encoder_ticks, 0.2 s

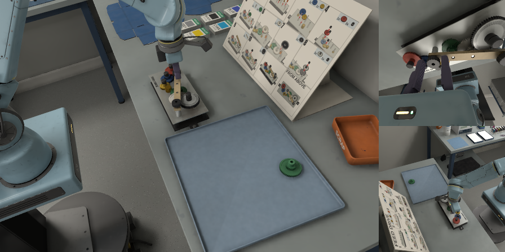R joints -28 33 -40 103 9 62 151, 552 -8 85, 1 0 -100, -20 -98 0, 33. Torso joints 405. Base. Camera 396 -674 589, 16 67 -73, 92 -36 -12
1734,2420,1590,3223,2151,2757,3761,33,405,0,0,2048

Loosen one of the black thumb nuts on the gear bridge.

1699,2430,1543,3230,2179,2766,3882,33,405,0,0,2048
